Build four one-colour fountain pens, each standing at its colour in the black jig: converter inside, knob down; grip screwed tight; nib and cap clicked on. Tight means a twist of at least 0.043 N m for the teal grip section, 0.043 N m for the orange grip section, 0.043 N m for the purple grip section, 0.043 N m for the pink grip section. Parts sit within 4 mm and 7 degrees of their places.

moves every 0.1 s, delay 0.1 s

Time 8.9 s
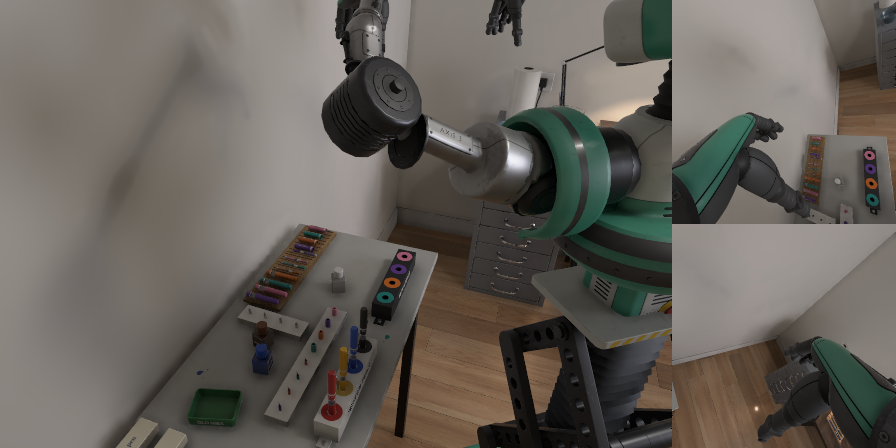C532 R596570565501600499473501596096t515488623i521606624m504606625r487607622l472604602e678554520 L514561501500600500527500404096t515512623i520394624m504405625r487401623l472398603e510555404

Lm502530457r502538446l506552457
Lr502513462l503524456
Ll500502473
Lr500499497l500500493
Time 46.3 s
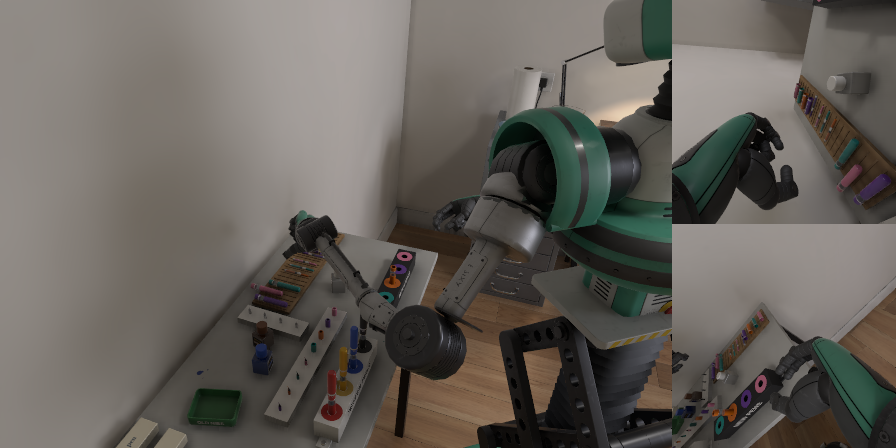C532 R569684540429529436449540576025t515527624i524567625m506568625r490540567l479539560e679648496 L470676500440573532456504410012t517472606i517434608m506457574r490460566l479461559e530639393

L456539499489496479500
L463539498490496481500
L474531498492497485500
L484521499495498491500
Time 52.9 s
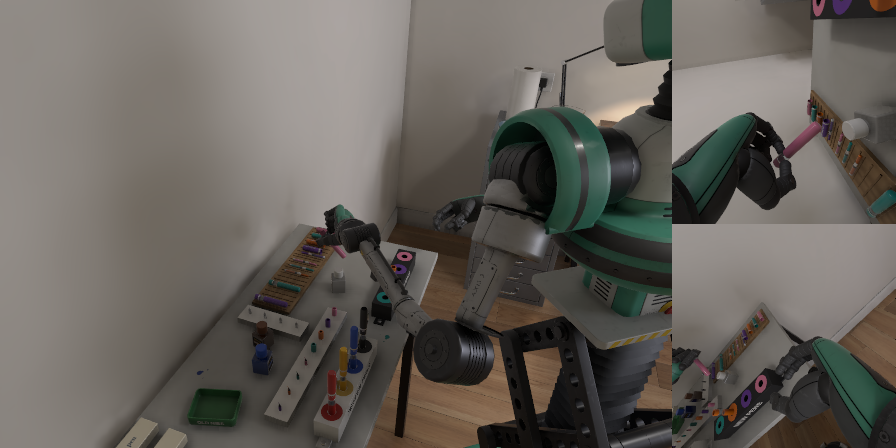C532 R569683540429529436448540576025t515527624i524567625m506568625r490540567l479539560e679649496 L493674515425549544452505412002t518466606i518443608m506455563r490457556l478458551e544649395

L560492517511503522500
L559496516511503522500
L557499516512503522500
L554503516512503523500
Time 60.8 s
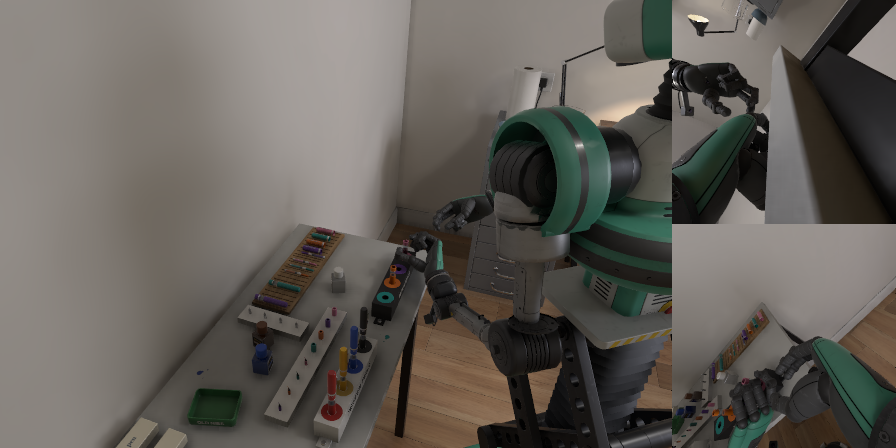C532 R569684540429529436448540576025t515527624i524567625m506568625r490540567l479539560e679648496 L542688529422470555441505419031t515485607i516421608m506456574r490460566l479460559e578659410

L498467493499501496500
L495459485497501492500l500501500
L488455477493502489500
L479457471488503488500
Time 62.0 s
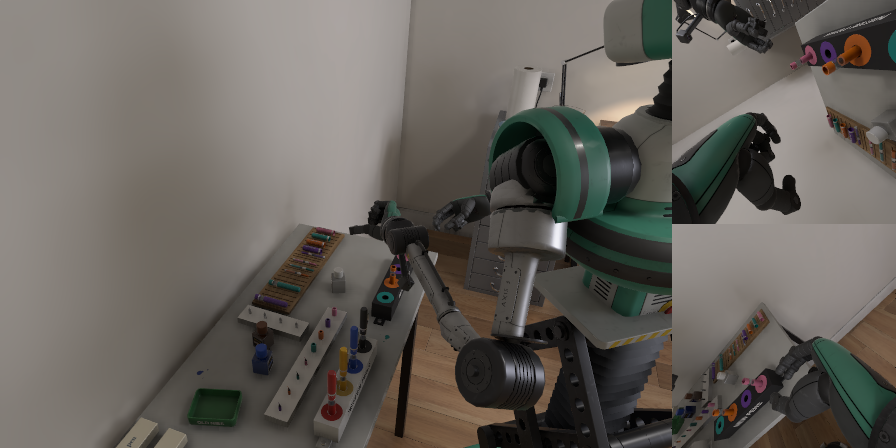C532 R569683540429529436448540576025t515527624i524567625m506568625r490540567l479539560e679648496 L511661505423530556438484423031t515485607i516421608m506456574r490460566l478461559e556644380

L459509490493488480500
L458511489489493482500
R500500500 L457518489485497484500
L457525491481500485500
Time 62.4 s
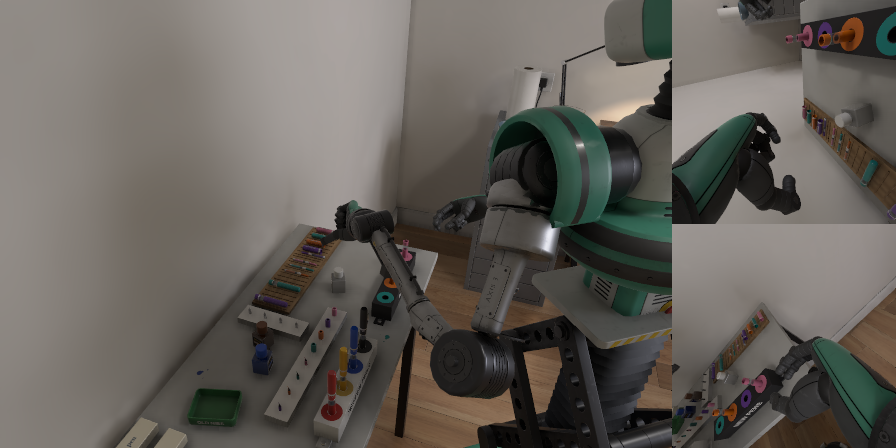C532 R569683540429529436448540576025t515527624i524567625m506568625r490540567l479539560e679648496 L494666500428557539447489416031t515485607i516421608m506456574r490460566l478461559e547645386

L458531493480501484500e450485526
L459532495481499482500e455486532
L462531497484496479500e462487536
L465526497488493478500
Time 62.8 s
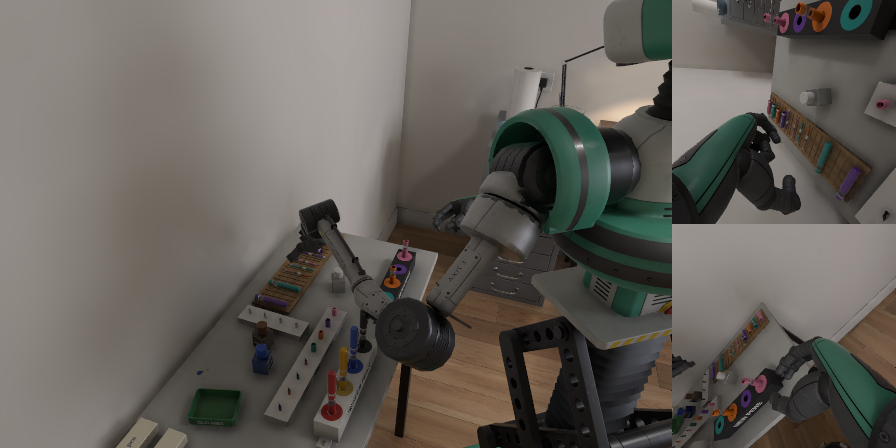C532 R569684540429529436449540576025t515527624i524567625m506568625r490540567l479539560e679649496 L477679497443580520443479420031t515485607i516421608m506456574r490460566l478461559e527639397

L470523497493490477500
L474520497497488476500
L478517498499487477500
L481515499500487478500
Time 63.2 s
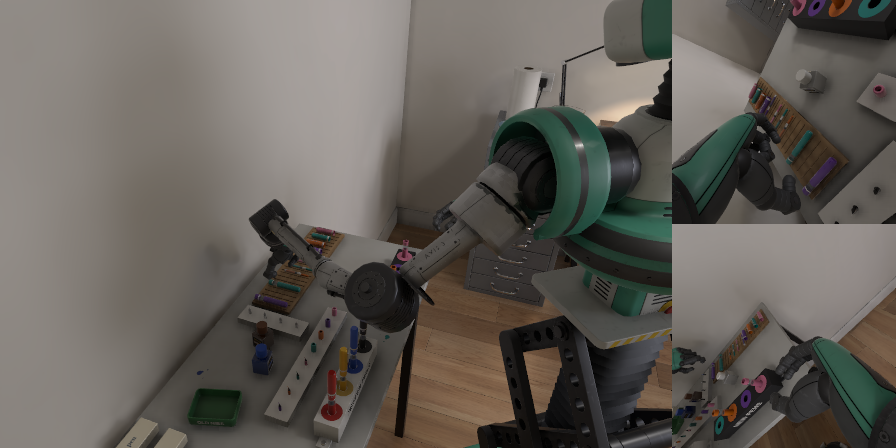C532 R569684540429529436449540576025t515527624i524567625m506568625r490540567l479539560e679648496 L465690496472596503448487416031t515485607i516421608m506456574r490460566l478461559e517635413

L486512499501489482500
L491508499501492487500
L495505499500495493500
hold
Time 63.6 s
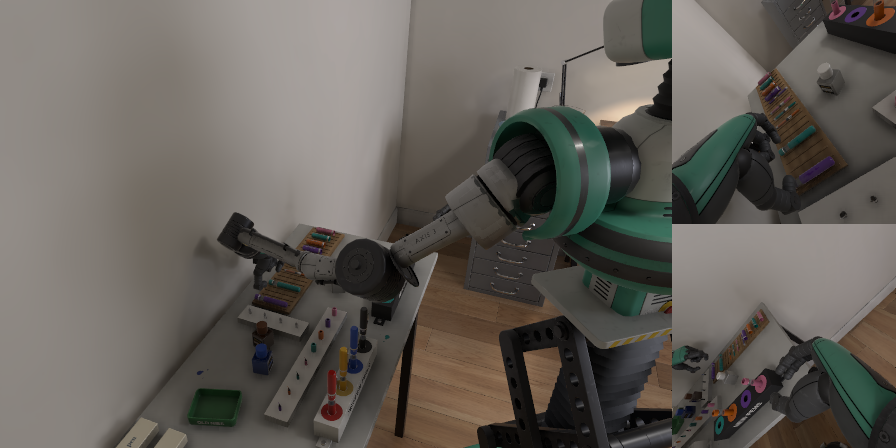C532 R569684540429529436449540576025t515527624i524567625m506568625r490540567l479539560e679648496 L460695496498600501459500409031t515485607i516421608m506456574r490460566l478461559e513633426

hold
hold
L510503498
L521507496
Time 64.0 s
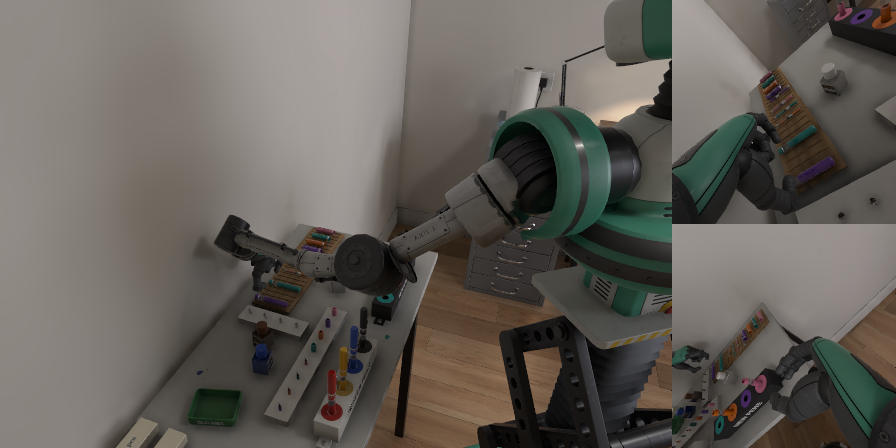C532 R569684540429529436448540576025t515527624i524567625m506568625r490540567l479539560e679648496 L460695496500600500461500408031t515485607i516421608m506456574r490460566l478461559e513632428

L533512494
L539514493499499500500
L533518494
L520519496
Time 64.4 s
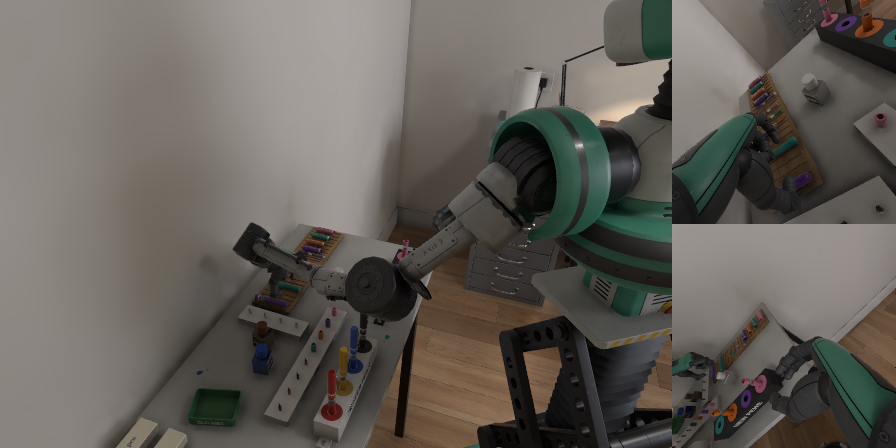C532 R569684540429529436448540576025t515527624i524567625m506568625r490540567l479539560e679648496 L471700493500600500462499408031t515485607i516421608m506456574r490460566l478461559e519638417

L507516499
L499513500
L491506503
L487502505
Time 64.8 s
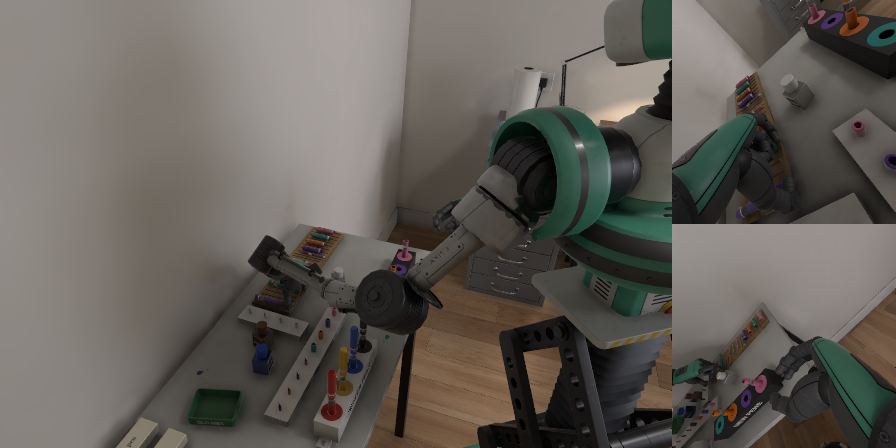C532 R569684540429529436448540576025t515527624i524567625m506568625r490540567l479539560e679648496 L476706492500600499462499408031t515485607i516421608m506456574r490460566l478461559e522641415

L484500506
L484500506
L488500505
L492499503
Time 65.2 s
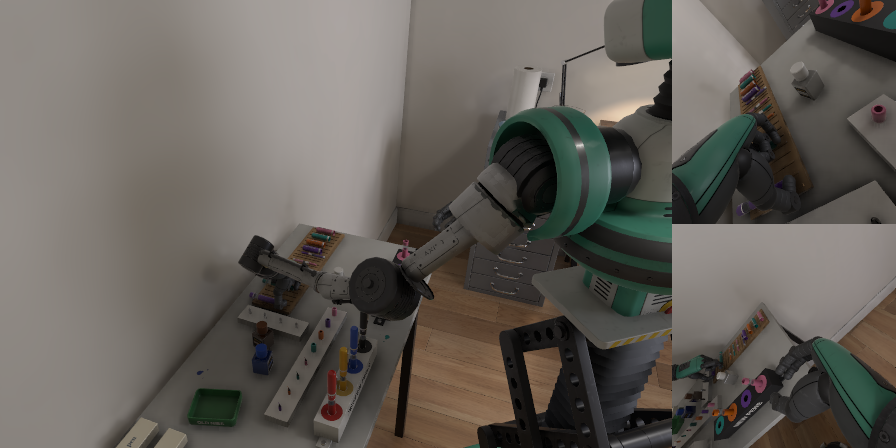C532 R569684540429529436448540576025t515527624i524567625m506568625r490540567l479539560e679648496 L470707495500600499462499408031t515485607i516421608m506456574r490460566l478461559e519639422

L496497501
L500494500
L502488500
L500484500501500501500
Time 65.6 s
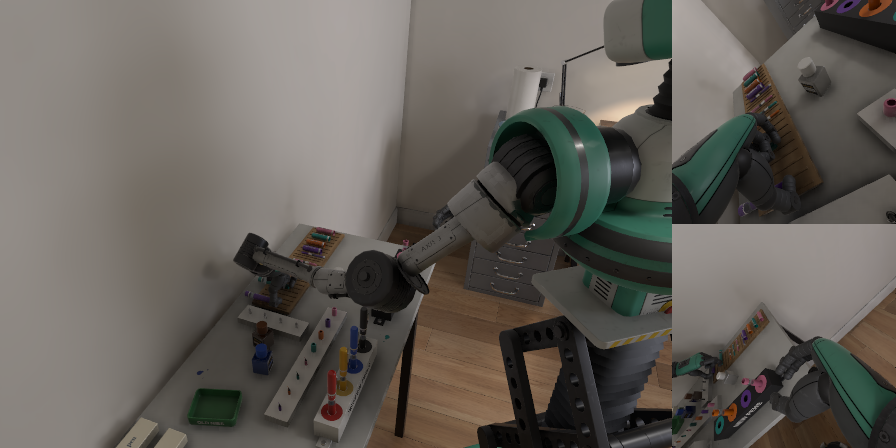C532 R569684540429529436448540576025t515527624i524567625m506568625r490540567l479539560e679648496 L468706496500600499462499408031t515485607i516421608m506456574r490460566l478461559e518638424

L491484506502500505500
L481486513504500510500
L472490520506500514500
L468493523507500517500
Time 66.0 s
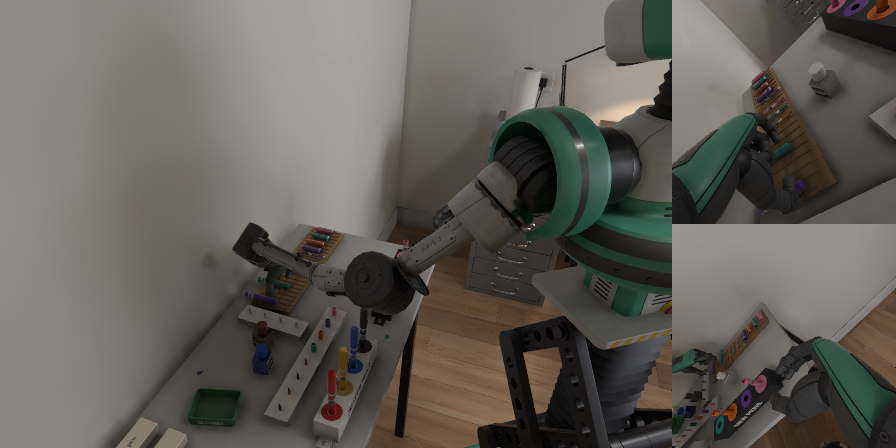C532 R569683540429529436448540576025t515527624i524567625m506568625r490540567l479539560e679648496 L465700498493600502462499408031t515485607i516421608m506456574r490460566l478461559e517637423

L472496520506500515500
L480498514504500512500
L489499508
L496499503501500503500
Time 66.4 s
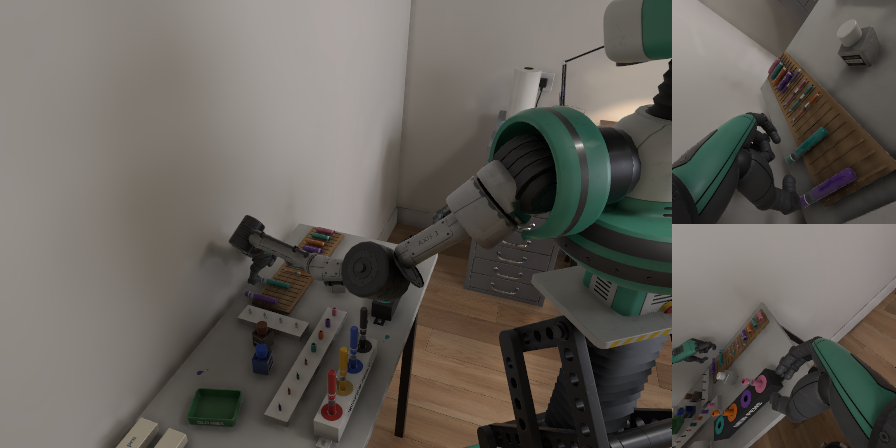C532 R569684540429529436448540576025t515527624i524567625m506568625r490540567l479539560e679648496 L453698507474596511462500408031t515485607i516421608m506456574r490460566l478461559e516636429

hold
hold
Lt501498500i500503500
Lt501492499i500508500
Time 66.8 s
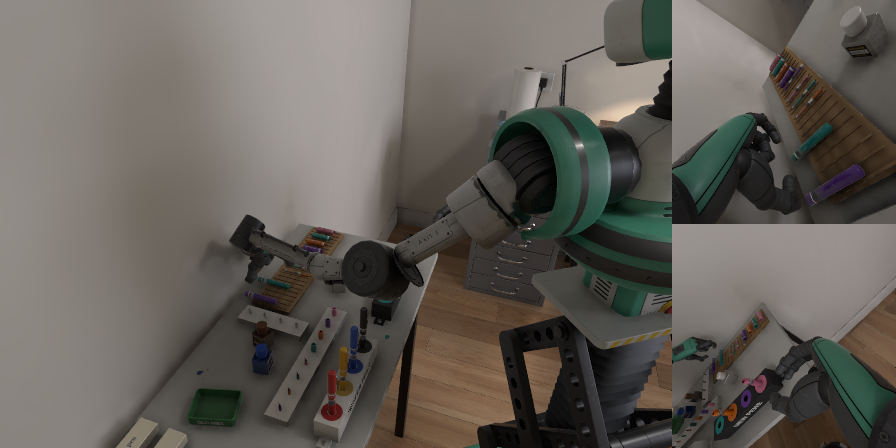C532 R569684540429529436448540576025t515527624i524567625m506568625r490540567l479539560e679648496 L452698508471595512462500408031t515485607i516421608m506456574r490460566l478461559e516636429

Lt502489499i501512500
Lt500498499i500502499
Lt500496499i500503498m500500498r500500498l501499498
Lt500501500i500503500m500500501r501500500l501500500
